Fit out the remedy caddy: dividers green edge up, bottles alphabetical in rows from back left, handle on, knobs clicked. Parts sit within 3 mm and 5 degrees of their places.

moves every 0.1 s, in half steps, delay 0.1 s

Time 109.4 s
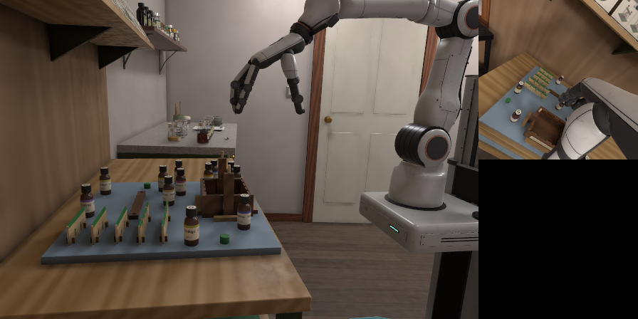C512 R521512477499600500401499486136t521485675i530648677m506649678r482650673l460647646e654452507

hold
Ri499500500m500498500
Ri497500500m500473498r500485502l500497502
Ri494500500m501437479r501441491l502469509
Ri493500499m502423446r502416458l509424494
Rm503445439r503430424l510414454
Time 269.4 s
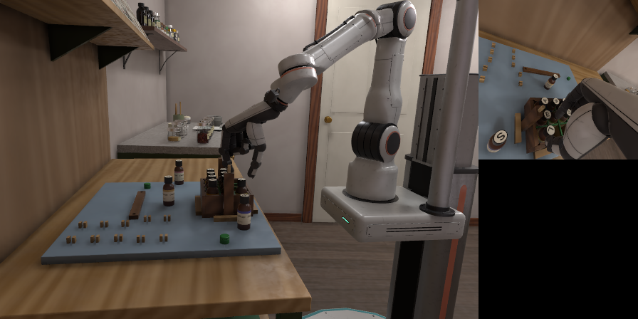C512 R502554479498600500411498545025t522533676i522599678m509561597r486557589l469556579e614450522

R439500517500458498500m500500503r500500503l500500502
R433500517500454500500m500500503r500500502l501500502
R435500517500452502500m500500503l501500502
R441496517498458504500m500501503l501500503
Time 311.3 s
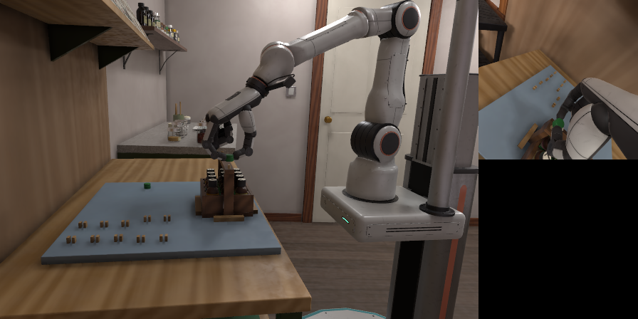C512 R495547468500600499405499469007t524546654i525584656m509564589r486561579l469559572e616450521

R502510500
R502510502
R500510502
R500510502
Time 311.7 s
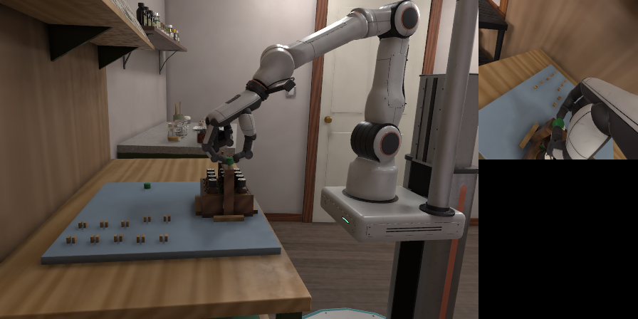C512 R495549468500600499405499469007t524546654i525584656m509564589r486561579l469559572e615450520

R502510502
R502508502
R500506500
R500504500
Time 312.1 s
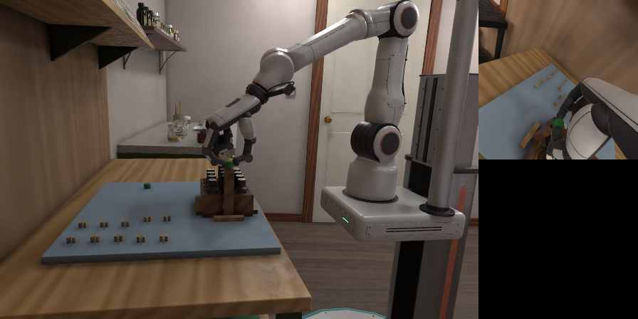C512 R495552468500600499405499469006t524546654i525584656m509564589r486561579l469559572e614450520

hold
hold
Rt502511496i502489494m500499501r499500500l500500501
Rt503517493i503483491
R502502502t503518493
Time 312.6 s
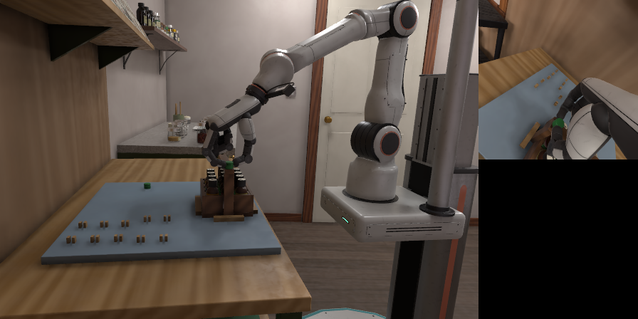C512 R495552468500600499405499469006t524546654i526583656m509564589r486561579l469559572e614450520

R500504502i504482491l501500500
R500506502t503519492m500501499
R502510502
R502512500
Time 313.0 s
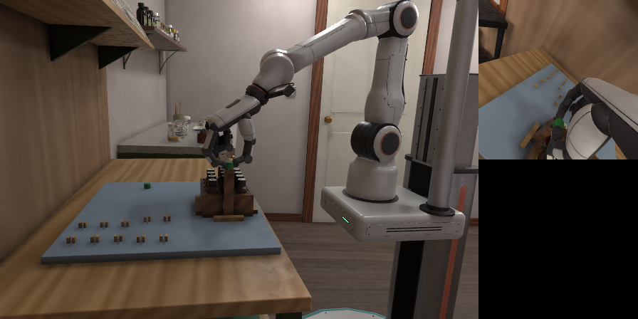C512 R495552468499600499405499469005t524547653i529583656m509564589r485561580l469559572e614450520

R502518500
R502522500
R502524500
R502528500
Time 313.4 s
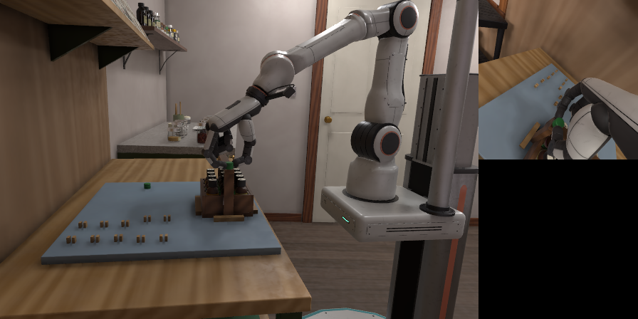C512 R494552468499600498405498469006t523547653i530582655m509564589r485561580l469559572e614450520

R502532500
R502534500
hold
R502500500502500498500
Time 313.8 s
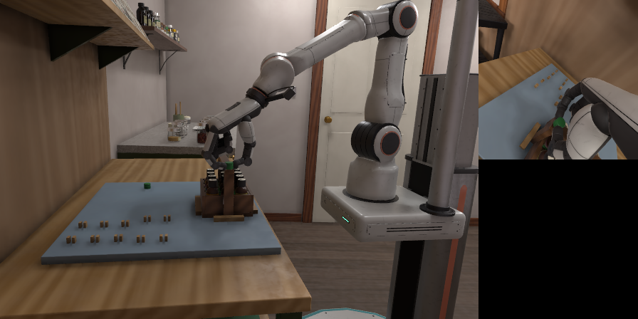C512 R494553468498600498405498469006t523546652i530582654m509564589r485561580l469559572e613450520

hold
hold
R500504500
hold
hold
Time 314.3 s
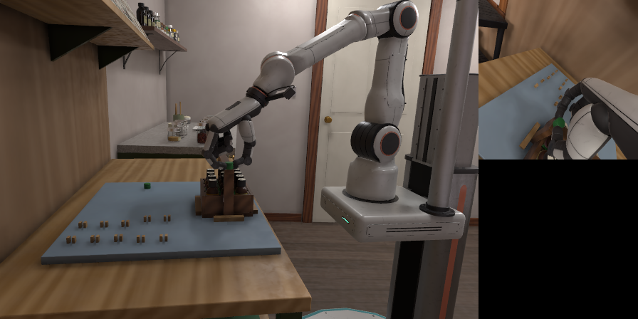C512 R494553468498600499405498469005t523546654i530582655m509564589r485561580l469559572e614450520

R504498502
R504494502
R502494500
hold
hold
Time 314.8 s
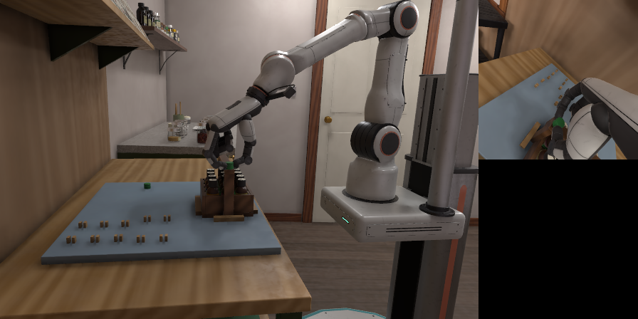C512 R495553468499600499405499469005t523547654i530582656m509564589r485561580l469559572e614450520

hold
hold
R500498502t502509496i499490495
R500500502t500500499i500499500l500500501
R502500502t500499500i500501500l500500501
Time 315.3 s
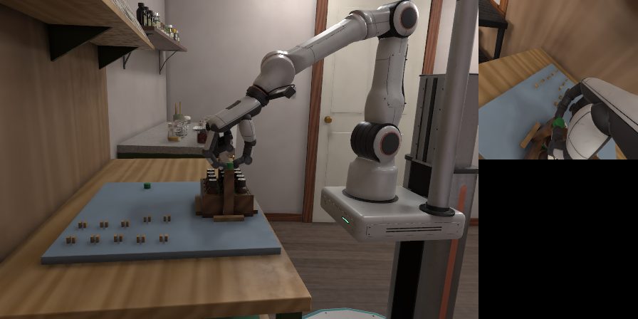C512 R495552468499600499405498469007t523546654i529583656m509564589r485561580l469559573e614450520

R502500502500500498500t500499500i501502500l501500500
Rt500499500i500502500l501500500
R502496502t500498500i500502500
R502480502t501491502i498510500m500498506r500499502l501498503
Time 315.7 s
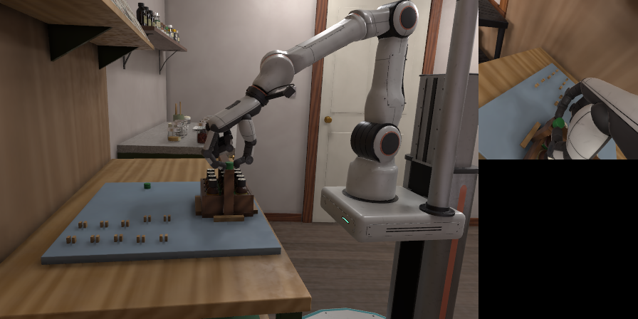C512 R495552468500600499405499469010t522544654i530586657m509564589r485561580l469559573e614450520

R500466502t501492500i496512499m500497510r501497509l500499505
R498462504t501496500i496508500m500497511r500499507l501498504
R492470510i497502500m500500509r500499504l502496505
R473482527i498499500m500501506r500500503l502497505
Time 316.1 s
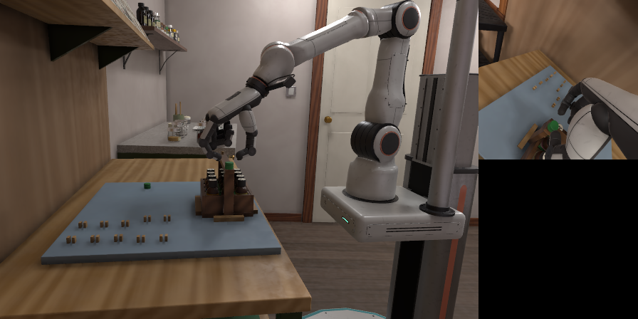C512 R494545469499600499405499469020t524537655i525596656m509561601r486559587l469556578e616450521

R450494546m500501504
R427500567500502500500r500500503
R412500580r500500503l500500502
R406500588m500500501
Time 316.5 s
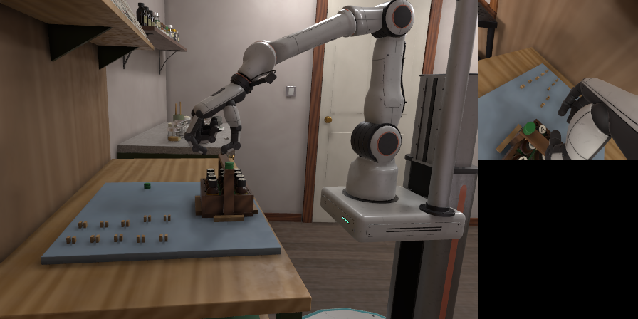C512 R480545482500600499405500470020t524537655i524595656m509562605r486558591l470554582e606450517

R404500589500502500500r500499502l500501502
R404500589502504502500r500499502
R404504589
R404524587
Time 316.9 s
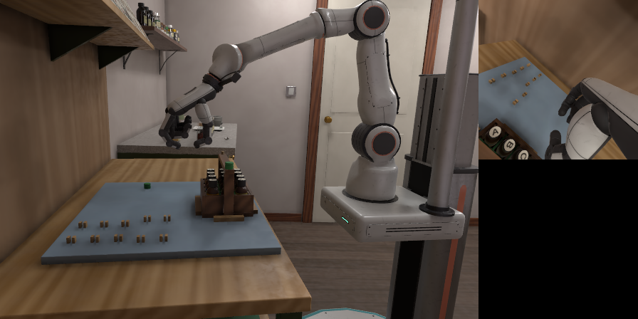C512 R459545501500600499404500471020t524537655i524595656m509562605r486557594l470555584e588452518

R402550589500502502500
R404580587500504502500
R408600586
R412612582
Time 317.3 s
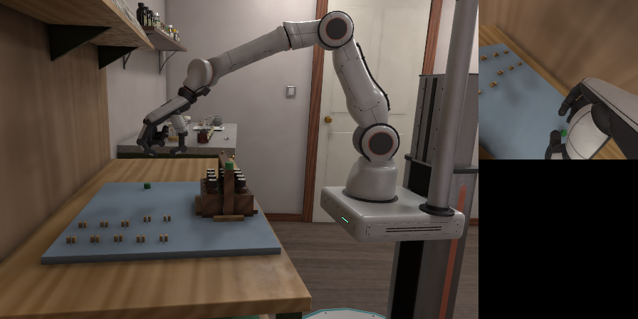C512 R437561520502600499404501472020t524537655i524595656m509562605r486557594l470555584e564462523

R422604572502502504500
R443580553
R464550532
R485520513
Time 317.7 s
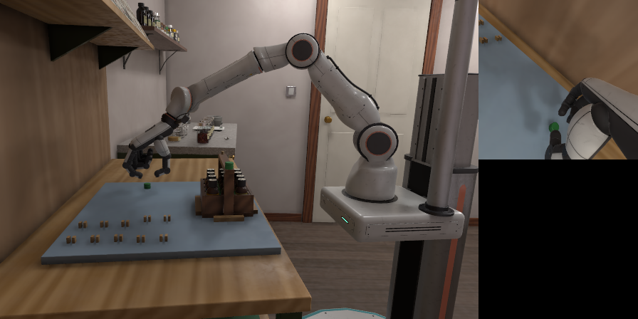C512 R424579532501600499404501472020t524537655i524595656m509562605r486557594l470555584e548475529

R498506502502502504500
hold
hold
hold
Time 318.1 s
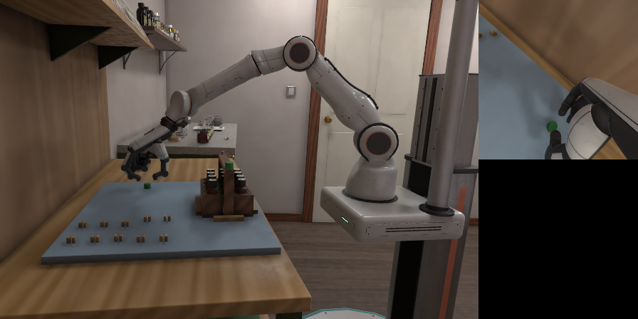C512 R424580533500600500404500473020t524537655i524595656m509562605r486557594l470555584e548475529

hold
R502498498
R502496496
hold
hold
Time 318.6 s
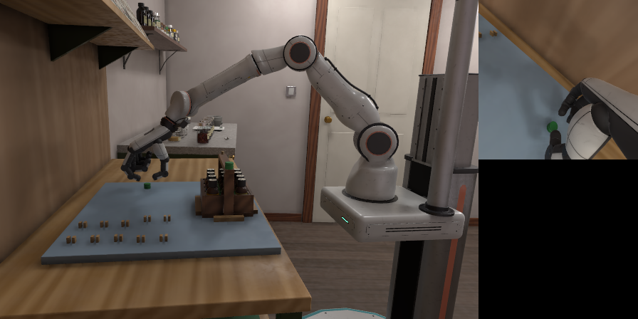C512 R424580532500600500404500473020t524537655i524595656m509562605r486557594l470555584e548475529

hold
R502514500t501503500i500497500
R502528500t500505500i500495500
R502532500
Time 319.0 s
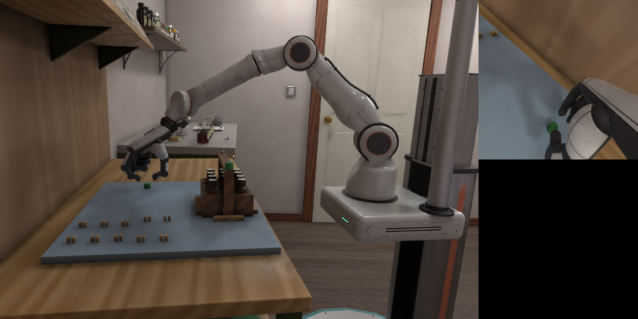C512 R424582532500600500404500473018t524539655i524594656m509562605r486557594l470555584e547476529

R502520502t500503500i500495500
R502512500i501495500
R502504500t501502500i501495500
Rt500503500i500495500
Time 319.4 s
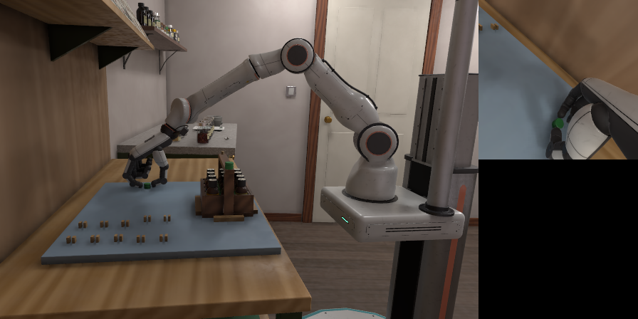C512 R424586532500600500404500473011t524543655i525588657m509562605r486557594l470555584e546477529

Rt500503500i500495500
Rt500504500i500495500
Rt500501499i500498499
Rt501504497i501496497m500500496r500500497l500501497
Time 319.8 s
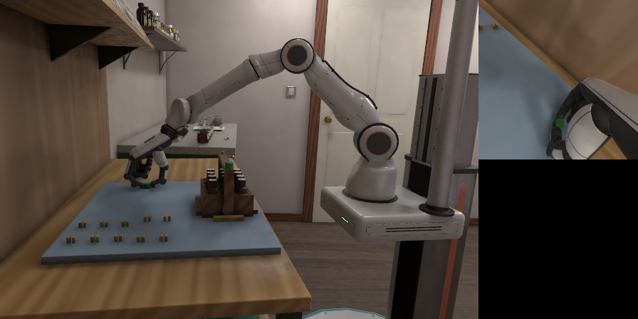C512 R424586532500600500404500473007t524545656i525584657m509562605r486557594l470555584e546477529

R502498500t501508496i501493495m500499495r500500496l501501496
R502496500i501492496r500500496
R502492500t501509497i502491497m500500495r500500496l501501496
R502478500m500500495r500500496
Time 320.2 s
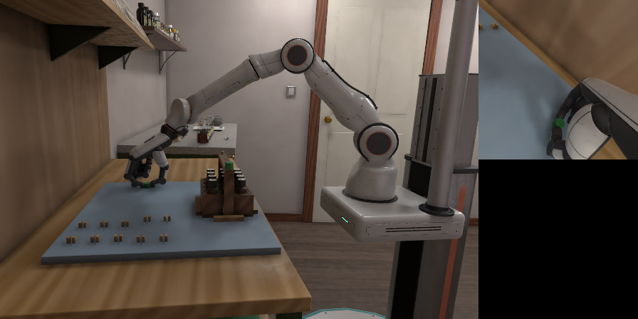C512 R424586532500600500404500473005t524546654i525583656m509561601r486557590l470556580e546476529

R504460498r500501496l501501497
R518430495i501492496m500500496r500501496l500501497
R539404490m500500496r500501496l500501497
R571390483
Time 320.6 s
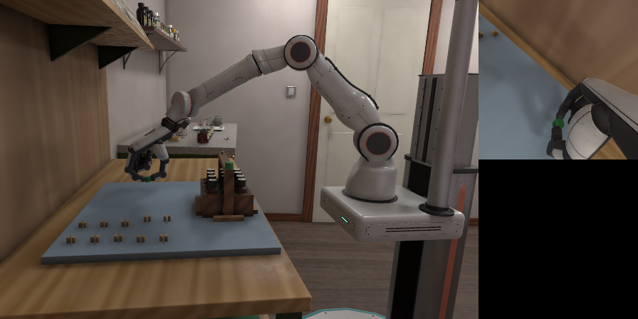C512 R426575531499600500404499473005t524546654i526583657m509561595r486558585l470558576e553470528

R597388477500498500500m500501496r499501496l500501497
R616390472500496498500
R620394470
R624400468m500502498r500502499
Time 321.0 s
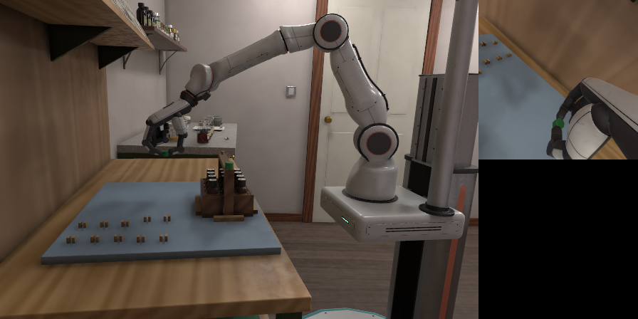C512 R447552526498600500404498472006t524546654i526583657m509562590r486559580l469559573e579455523

R626408470500496496500
R626440470
R622476472498496494500
R603518475
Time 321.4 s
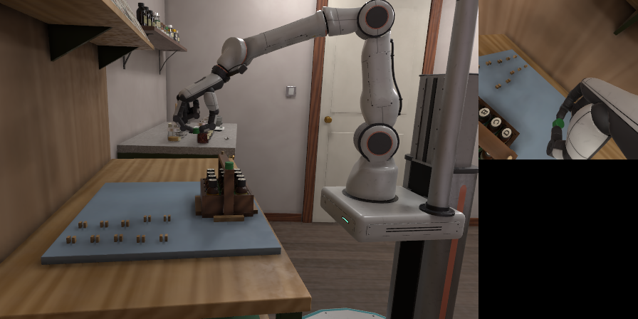C512 R473536520497600501404497471007t524546654i526583657m509564589r486560580l469559573e608450518

R579548482
R549558488
R524548493500498496500
R506526498
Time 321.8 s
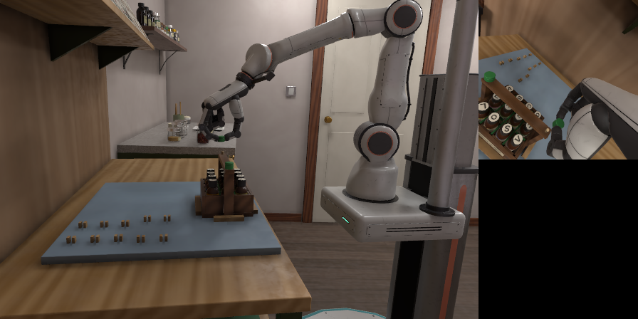C512 R488545516499600500405499470007t524546654i526583657m509564589r486560580l469559573e616450517

hold
hold
hold
hold
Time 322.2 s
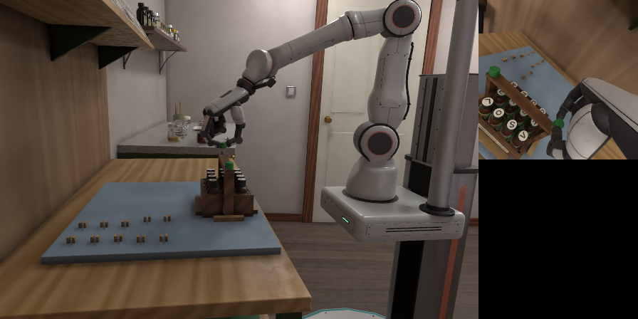C512 R488547516500600500405500469007t524546654i526583657m509564589r486560580l469559573e615450517

hold
hold
R500500502
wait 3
R502502500
R502506500
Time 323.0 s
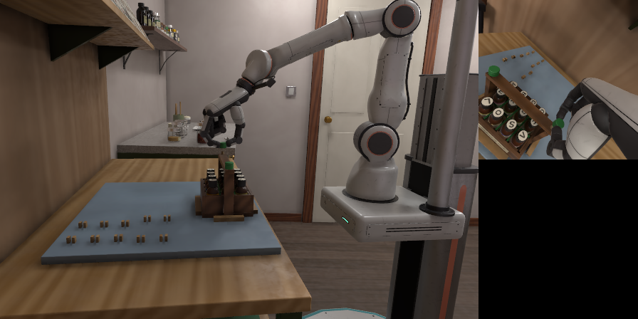C512 R488547516500600500405500469007t524546654i526583657m509564589r486560580l469559573e615450517

R502510500
R502510500
R500510500
R500508500
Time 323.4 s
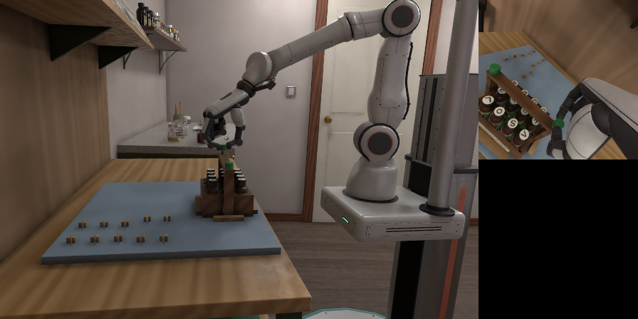C512 R488549516500600500405500469007t524546654i526583657m509564589r486560580l469559573e614450517

R500510500
R502510500
R502510500
hold
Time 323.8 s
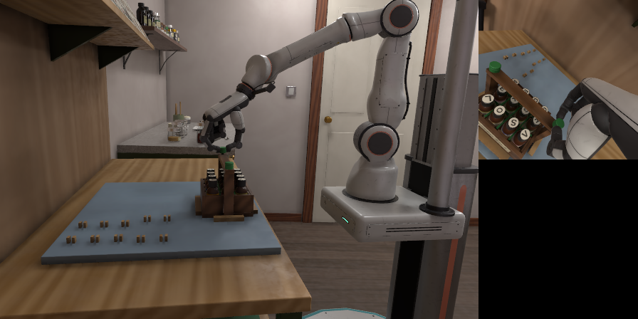C512 R488551516500600500405500469006t524546654i526583656m509564589r486560580l469559573e613450517

R502502502
hold
hold
R502500500t502510497i502490495m500500501
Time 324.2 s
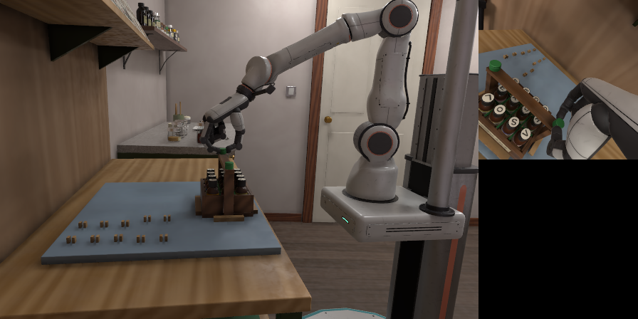C512 R488552516500600500405500469006t524546654i526583656m509564588r486560580l469559573e613450517

Rt502516493i503484491
R502502500t503518492i504482490
R502504500t503519492i504481490
R502506500
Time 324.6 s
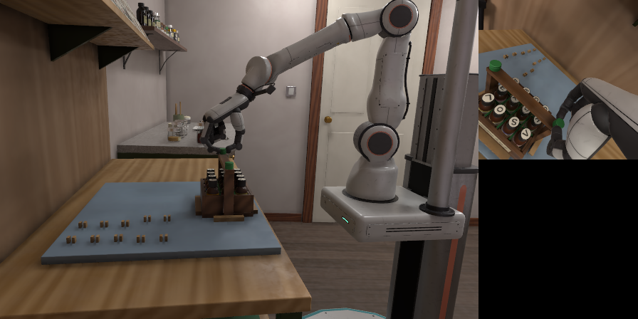C512 R488552516500600500405500469006t524547654i529583656m509564589r486560580l469559573e613450517

R502508500
R502512500
R502516500
R502520500
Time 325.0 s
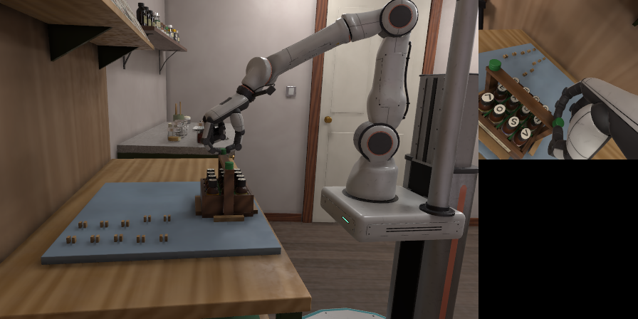C512 R488552516499600500405499470004t523547654i533582656m509564589r486560580l469559573e613450517

R502524500t506518493r499501499
R504528500t504519492i496484492
R504530500
R504530500
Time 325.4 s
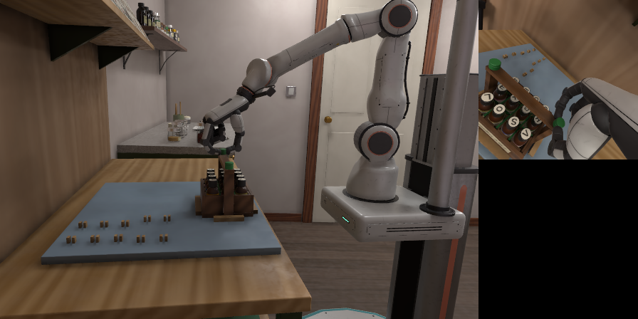C512 R488553515499600499405498470005t521547653i529582655m509564589r485561580l469559573e613450517

R500500504500500498500
hold
hold
Ri503482491
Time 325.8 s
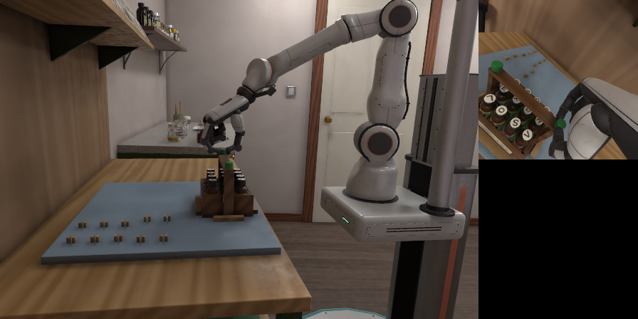C512 R488553515499600498405498469006t521546654i526582656m509564589r485561580l469559572e613450517

hold
hold
R502498508504502498500
R504492508
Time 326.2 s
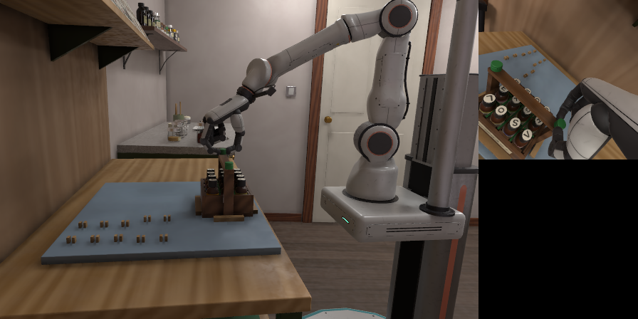C512 R488553515499600499405498469006t522546654i526582656m509564589r485561580l469559572e613450517

hold
hold
hold
R500496504t501510496i502490495
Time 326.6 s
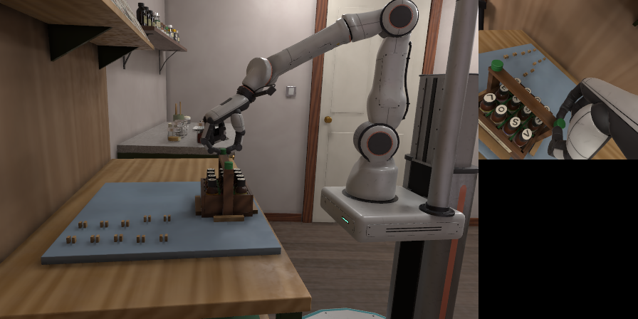C512 R488553516499600500405499469006t523547655i525583656m509564589r485561580l469559572e613450517

R500498504t499500500i500499500
Rt500499500i500501500
Rt500499499i500502500
Rt500499499i500502500
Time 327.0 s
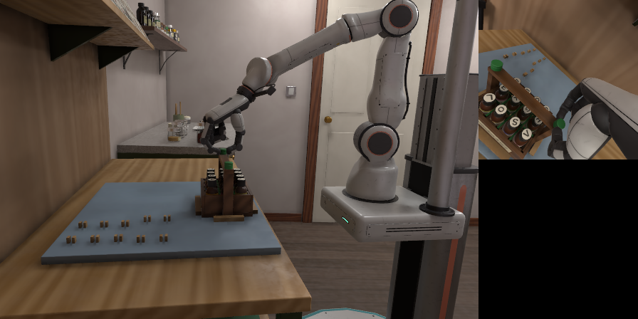C512 R488552516499600500405499470008t523544655i525584657m509564589r485561580l469559572e613450517

R500494504t500498499i500503500
R500478502t500492502i498510500m500498506r500497504l501498503
R500456500t500487502i497516499m500499508r501495505l501496505
R500426498t498485508i497517506m500500508r500498508l500499506
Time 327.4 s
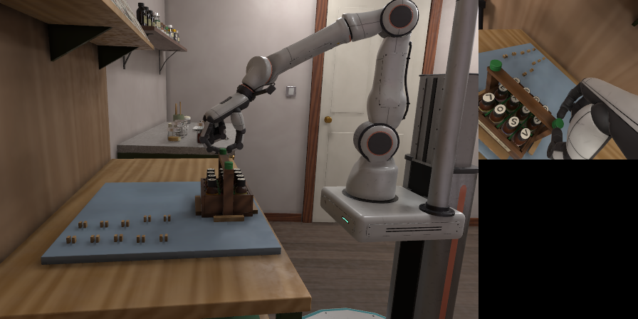C512 R488549516499600500405499470017t523539656i524591656m509563593r485559582l469558574e615450517

R500402496t497490509i497512510m500500508r500499505l500499504
R494390492t499494507i498506509m500499507r500500504l501500502
R491396488t498499503m499499506r500500503l501500502
R485420483r500500503l501500502
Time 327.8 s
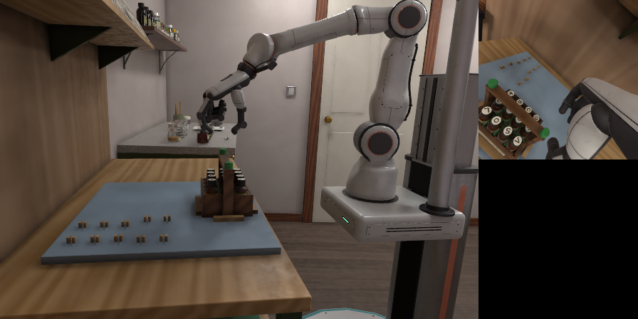C512 R487529515499600500405499470037t520526665i521607666m509562603r486557588l469556579e619451516

R485454481r500500503l500500502
R487492485t502499500r500500503l500500502
R492514492r500500503l500500503
R498516496l501500502
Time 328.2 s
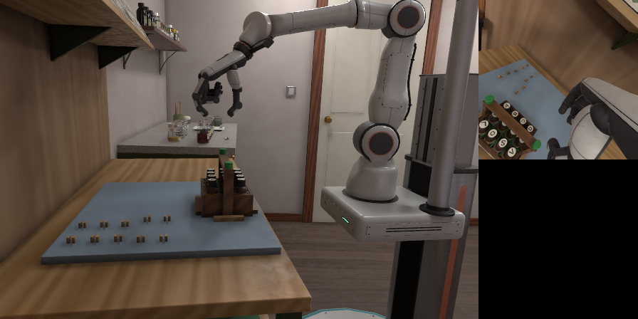C512 R484521511500600500405500470037t520526665i521607667m508562605r486557592l469556582e617451517

Rl501500502
Rl501499501
hold
hold
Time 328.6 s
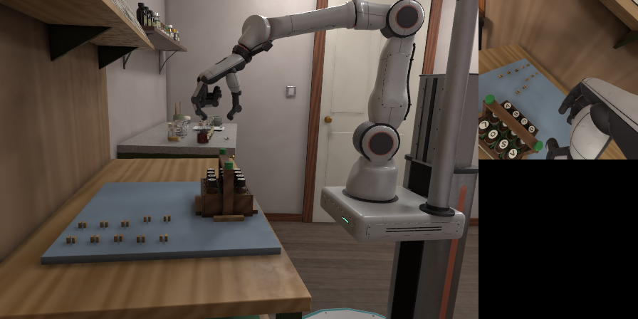C512 R484523511500600500405500470037t521526665i521607667m508562605r486557594l470555585e617451517

hold
hold
hold
hold
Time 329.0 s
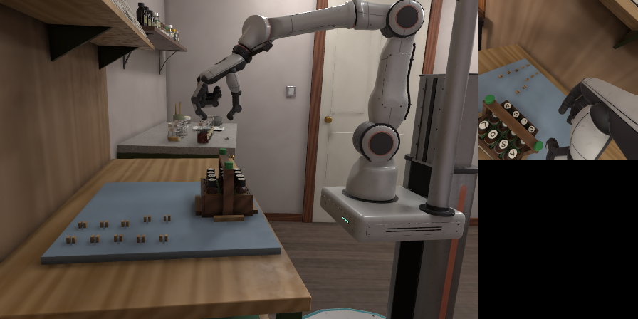C512 R484523511499600500405500470037t521526665i521607667m508562605r486557594l470555585e617451517

hold
hold
hold
hold
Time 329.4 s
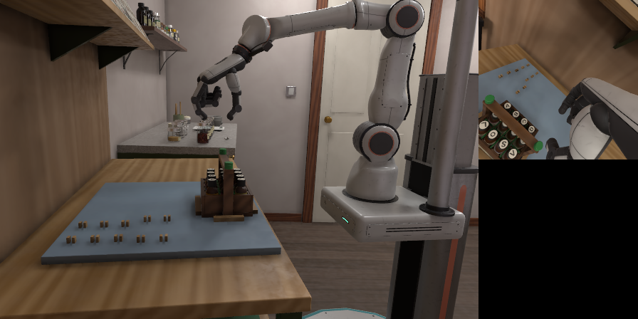C512 R484523511499600500405500470037t521526665i521607667m508562605r486557594l470555585e617451517

done
